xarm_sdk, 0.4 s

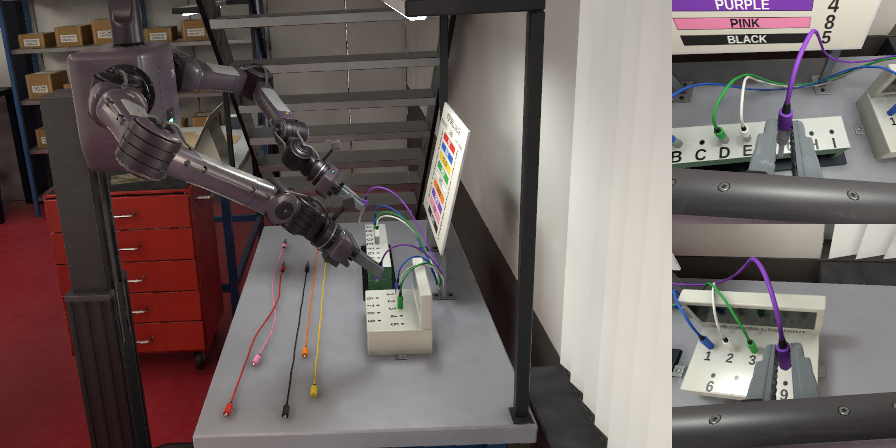R 599 -275 1039, 75 13 -65, 17 -99 -1, 12. L 574 110 1066, 76 -13 -64, -17 -98 -1, 12. Base. Camera 549 -1727 1630, -2 95 -32, 100 1 -5
right.set_servo_cartesian([599.0, -275.3, 1038.9, -179.5, -49.5, 9.2])
right.set_gripper_position(93)
left.set_servo_cartesian([573.9, 110.5, 1066.4, -179.5, -50.2, -10.4])
left.set_gripper_position(92)
base.move(0.0, 0.0, 0.0)

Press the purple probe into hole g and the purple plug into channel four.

right.set_servo_cartesian([634.2, -251.9, 970.6, -180.2, -57.0, 9.8])
right.set_gripper_position(1)
left.set_servo_cartesian([601.2, 87.1, 1009.2, -179.2, -58.1, -11.1])
left.set_gripper_position(0)
base.move(0.1, 0.0, 0.0)
